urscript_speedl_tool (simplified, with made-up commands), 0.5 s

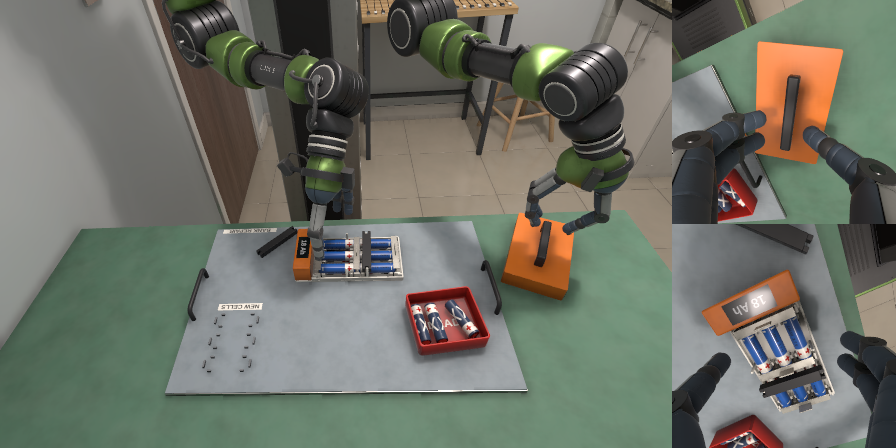R -40 493 498, 0 100 -1, 34 0 94, 101, tips 0 -59 145, 12 59 146, -12 58 147. L 332 478 476, -14 99 7, 89 15 -43, 34, tips 0 26 145, 12 -25 146, -12 -25 146. Base. Camera 574, -4 70 72, 100 6 0

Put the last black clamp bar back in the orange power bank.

right: speedl(in_tool([0.195, -0.018, 0.027, 0.01, 0.00, 0.55]), a=5)
right: rq_move(50)
right: set_thumb([0.000, 0.000, 0.000])
right: set_index([0.000, 0.000, 0.000])
right: set_middle([0.000, 0.000, 0.000])
left: speedl(in_tool([0.000, -0.001, 0.000, 0.00, 0.00, 0.00]), a=5)
left: rq_move(186)
left: set_thumb([0.000, 0.000, 0.000])
left: set_index([0.000, 0.000, 0.000])
left: set_middle([0.000, 0.000, 0.000])
set_base([0.000, 0.000, 0.000])
